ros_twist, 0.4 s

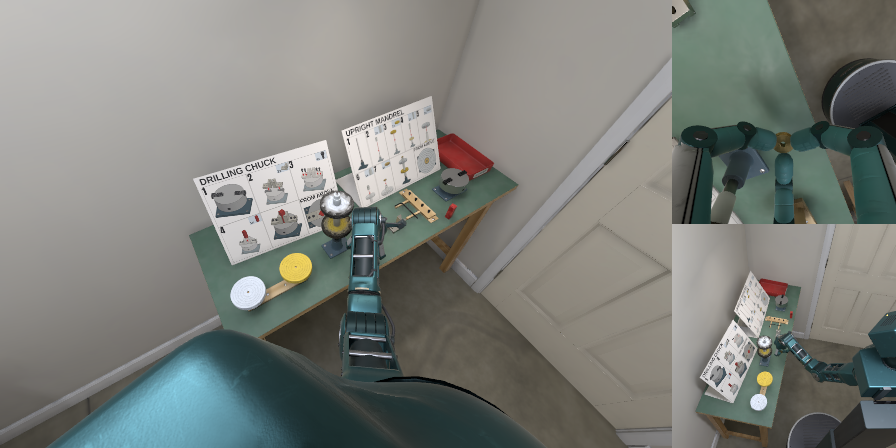R 482 330 70, -1 0 -100, -91 -41 1, 17, tips 0 -17 137, 14 8 136, -15 9 136. Base. Head 46 52. Camera 82 53 825, 42 44 -79, 72 -69 0

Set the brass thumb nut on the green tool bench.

twist: {linear: {x: 0.003, y: 0.009, z: -0.138}, angular: {x: -0.01, y: -0.02, z: 0.01}}
gripper: {position: 0.003}
thumb: {thumb_x: 0.000, thumb_y: -0.002, thumb_z: 0.000}
index: {index_x: 0.002, index_y: 0.000, index_z: 0.003}
middle: {middle_x: -0.005, middle_y: 0.002, middle_z: 0.003}
cmd_vel: {linear: {x: 0.000, y: 0.000}, angular: {z: 0.000}}
head: {pan: 0.00, tilt: 0.00}
